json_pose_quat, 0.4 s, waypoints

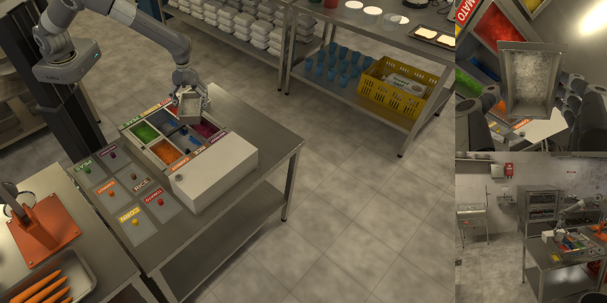R 688 -62 1027, 3 -7 -100, 98 20 2, 100, tips 0 -64 176, 30 58 178, 0 59 178, -30 60 178. Base. Camera 1140 -1083 1929, -18 63 -75, 97 22 -5
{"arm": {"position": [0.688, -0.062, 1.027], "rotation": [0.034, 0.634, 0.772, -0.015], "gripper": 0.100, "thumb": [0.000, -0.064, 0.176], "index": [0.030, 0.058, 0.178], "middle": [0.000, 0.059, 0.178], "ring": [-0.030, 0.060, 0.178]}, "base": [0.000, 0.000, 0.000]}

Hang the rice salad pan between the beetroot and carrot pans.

{"arm": {"position": [0.684, -0.148, 1.019], "rotation": [0.034, 0.361, 0.932, -0.007], "gripper": 0.086, "thumb": [0.000, -0.048, 0.176], "index": [0.030, 0.050, 0.178], "middle": [0.000, 0.050, 0.178], "ring": [-0.030, 0.051, 0.178]}}
